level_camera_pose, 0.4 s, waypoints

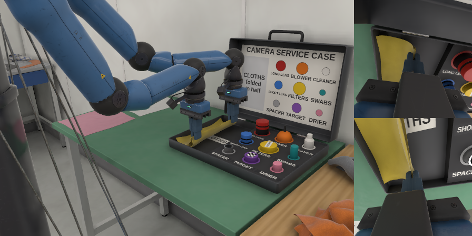R 39 444 985, 0 100 0, 68 0 -73, 3. L 184 445 1119, 0 100 1, 67 1 -74, 3. Base. Camera 498, -2 36 93, 100 6 0
R510611496500600500568500427003 L546611530500600501567501426003 B500500500

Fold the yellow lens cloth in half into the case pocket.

R513617492500600500568500427001 L550617526500600501567500426000
